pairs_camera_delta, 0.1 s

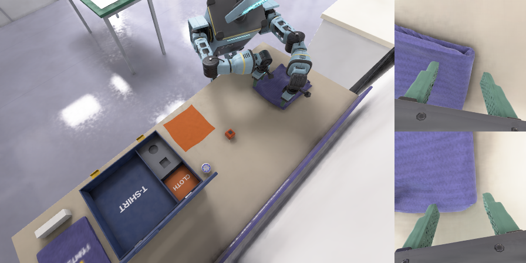R 415 -340 1232, 14 38 91, -72 68 -17, 62. L 561 -193 1150, 14 37 92, -71 68 -17, 60. Base. Camera 1850, -6 -45 -89

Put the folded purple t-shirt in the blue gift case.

R: position x=-1 y=+10 z=+14 | L: position x=+0 y=+10 z=+14 rotation rx=+0.4 ry=+0.3 rz=-0.2 | base forward=+0 left=+0 turn_left=+0.0
